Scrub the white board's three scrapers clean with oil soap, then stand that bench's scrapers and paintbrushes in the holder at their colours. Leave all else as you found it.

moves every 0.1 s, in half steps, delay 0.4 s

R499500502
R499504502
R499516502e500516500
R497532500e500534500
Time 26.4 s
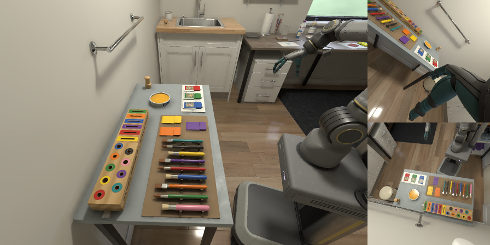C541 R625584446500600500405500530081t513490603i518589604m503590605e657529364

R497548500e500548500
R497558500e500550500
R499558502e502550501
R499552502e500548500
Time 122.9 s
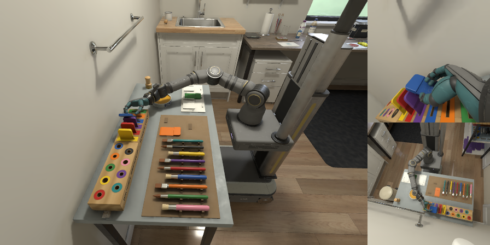C541 R445618407498510400400500502034t512519604i520565605m506564604e545605478

hold
hold
R500500500m499499500
Rm500499500
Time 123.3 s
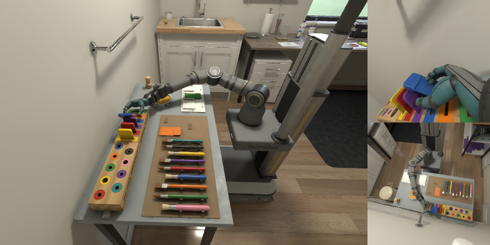C541 R445618407498510401400500502045t512511605i520568606m506570605e545605478

hold
Rm500498500
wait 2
R500486512506498501500t500497500i500503500m500501500
R503474522514496500500t500492500i500508500m500507500
R506466527524494501500t500489500i500510500m500510500
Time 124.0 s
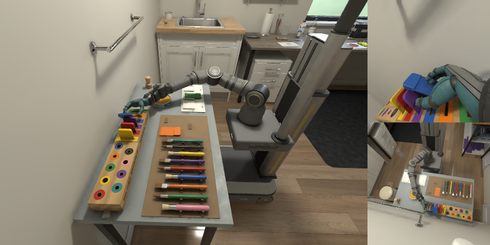C541 R444618407498510401400500502045t512511605i520568606m505570606e545605478

R509468521534492502500
R509474513542490502500
R509476511544490502500
R511476510544490502500
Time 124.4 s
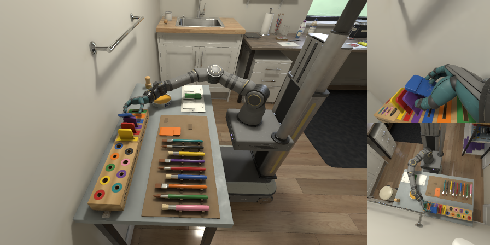C541 R445615410500518402400499500058t512504605i520575606m505575606e546600477

R513476508544490502500
R513476506543488501500
R513476506542488502500
R519476507534490502500
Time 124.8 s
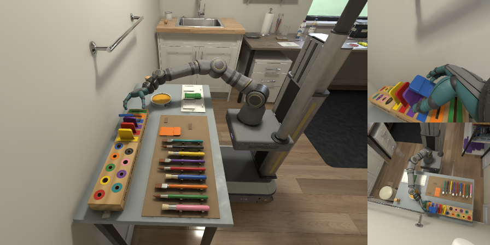C541 R447611412505543410400499494067t512499605i520578606m505579606e548589471

R520476509525494503500
R516482506514498500500
R507492503
hold
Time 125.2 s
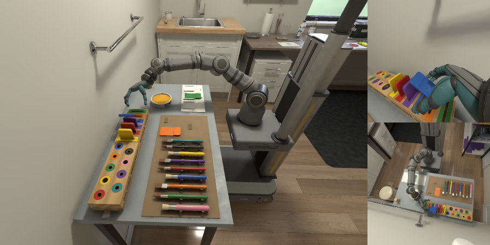C541 R450608414510565425401500486067t512499605i520578606m505579606e548584464

hold
hold
B501501500
B507506500
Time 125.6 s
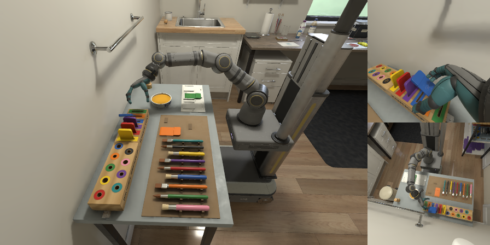C541 R452606415511570429401501486067t512499605i520578606m505579606e550581463

B518516500
B528524500
B529525499
B522519499
B511509500
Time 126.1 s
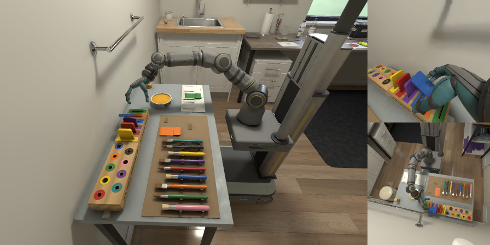C541 R449606413511570429401501486067t512499605i520578606m505579606e546581460

hold
hold
hold
hold
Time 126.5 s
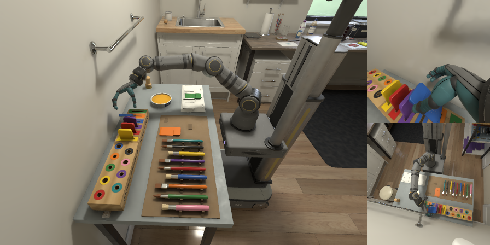C541 R438606404511570430401501486067t512499605i520578606m505579606e538581453

hold
R501506497508502502500
R503514493519506504500
R505522485525506505500
R505528482525506505500
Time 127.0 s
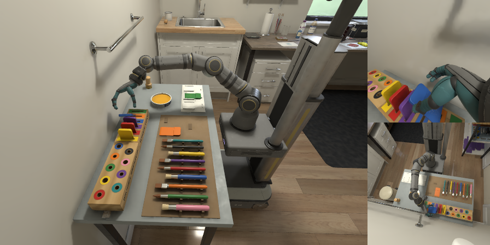C541 R439606404511570429401501486067t512499605i520578606m505579606e537581453

R505530478
R503526479508502502500
R502516484
hold
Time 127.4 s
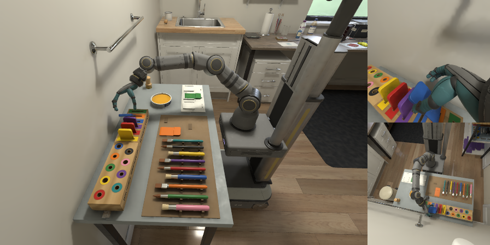C541 R439609403507578437401500489067t512499605i520578606m505579606e539578450

R500502500
hold
hold
Rt500501500i500498500m500498500
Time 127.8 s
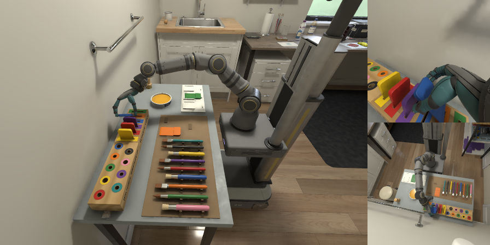C541 R440614400505581442401499490067t512499605i520578606m505579606e539577449

Rt500507500i500493500m500492500
Rt500510500i500490500m500489500
Rt500504500i500501500m500500499
Rt500504500i500499500m500499499
Rt501509500i499496500m500496499
Rt501516499i499491500m500491499
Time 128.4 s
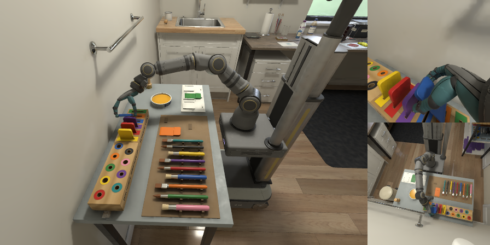C541 R439614399505581442401500490059t512503605i520574606m505574606e539577449

hold
Rt501516498i500491499m500491499
hold
hold
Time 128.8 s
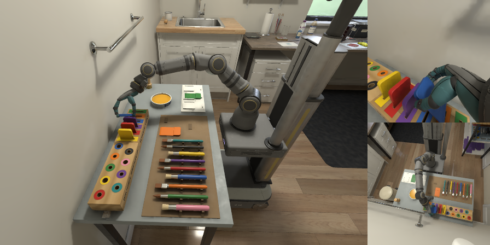C541 R439614399506581442401500490053t512507605i520573606m505573605e539577449

R501496502
R499492503
R501482504
R501476504497500499500
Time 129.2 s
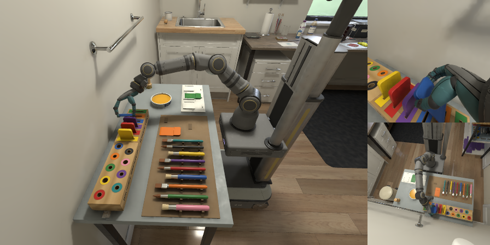C541 R439614399506581442401500490051t513507605i520571605m505571605e539577449

R504470509490502499500
R504470514480502499500
R506478517470504498500
R505486516461504499500
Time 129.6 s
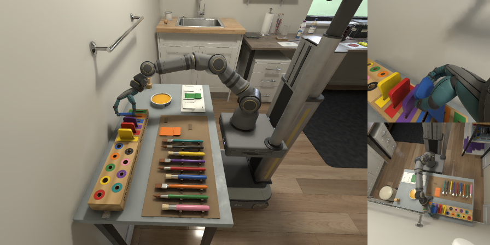C541 R440612400506581441401500490051t513507605i520571605m505571605e540576448

R505492516457506500500
R507494514456506498500
R508498512456506498500
R508500512456504498500
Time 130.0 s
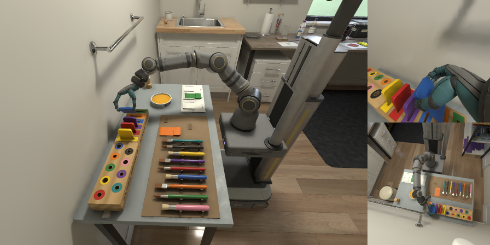C541 R440607402505570429400499492051t513507605i520571605m505571605e541576454

R508500512457504500500
R509500513457504500500
R509500513456506498500
R510500515458506498500
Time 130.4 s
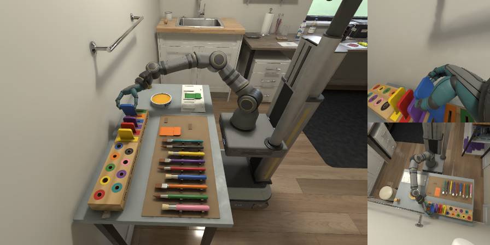C541 R442606403503550413400499496051t513507605i520571605m505571605e543578461

R514498517464504500500
R515498519473502499500
R510496512483502499500
R505498504493500500500
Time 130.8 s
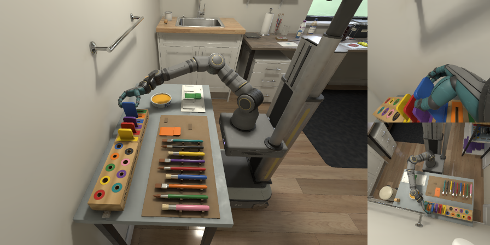C541 R443605406499521402400499500051t513507605i520571605m505571605e544588474

hold
Rt500517499
hold
hold
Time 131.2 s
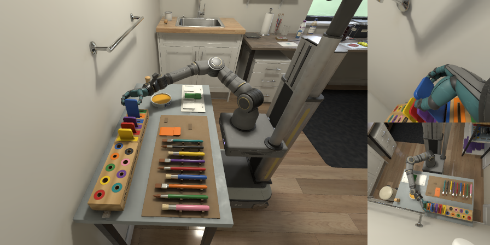C541 R445604408498508400400499502051t513507605i520571605m505571605e546593480

hold
hold
R500500500
hold
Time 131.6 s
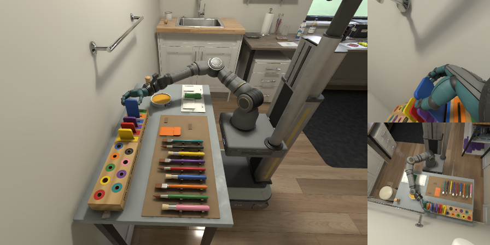C541 R445604408498508400400499502051t512507605i520571605m505571605e545593480

hold
R500500500
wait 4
R496504491505500497500
R494506483508498495500
R495510484508498497500
R498512494
R500516500
R500516500
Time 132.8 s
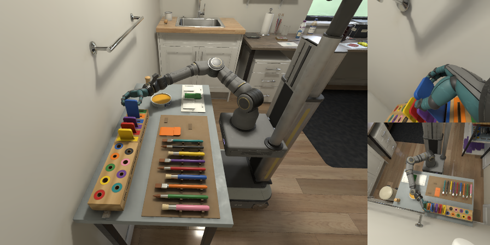C541 R445605407499510400400500501051t512507605i520571605m505571605e545592478

R500512500
hold
hold
hold
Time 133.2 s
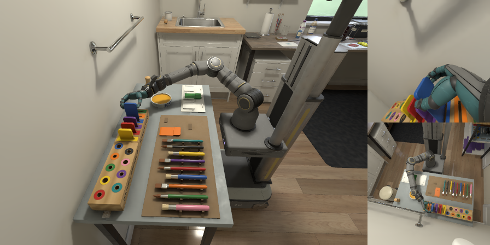C541 R444608406499512401400501501051t512507605i520571605m505571605e544593478

R500516500
R501534502
R499548503t502517498
R499546503
R500532500
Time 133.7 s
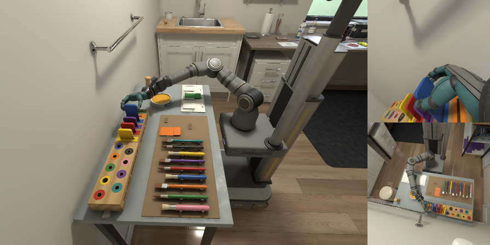C541 R444609405499512401400501501051t512507605i520571605m505571605e544593478

hold
hold
hold
Rt501512499i499494500m500494499
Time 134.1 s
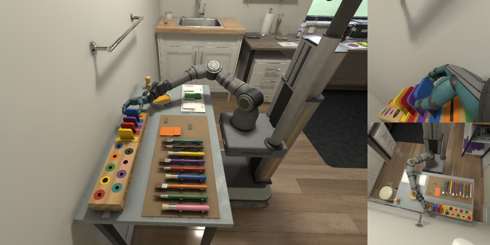C541 R444616406499512401400501501051t512507605i520571605m505571605e543598479

Rt500504500i500498500m500498500
R500500500t500499500i500501500m500501500
Rt500499500i500501500m500501500
Rt500499500i500502500m500502500
Rt500498500i500503500m500503500
Rt500495500i500506500m500506500
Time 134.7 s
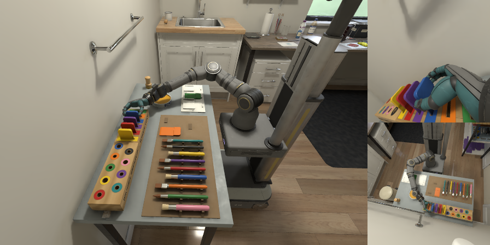C541 R444618406499512401400501501053t513506605i520571605m505571605e542599480

Rt500494500i500506500m500506500
Rt500496500
hold
R501498504
R503490527503498501500
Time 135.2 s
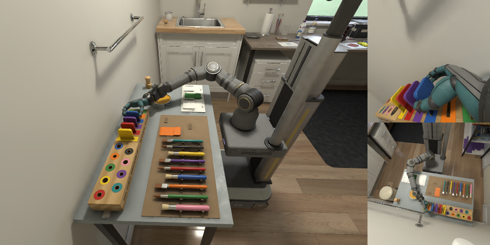C541 R444618406499512401400501501059t512503605i520575605m505575605e542599480

R508482549506494506500
R514476555513486513500
R521474546519480519500
R527472535524476522500
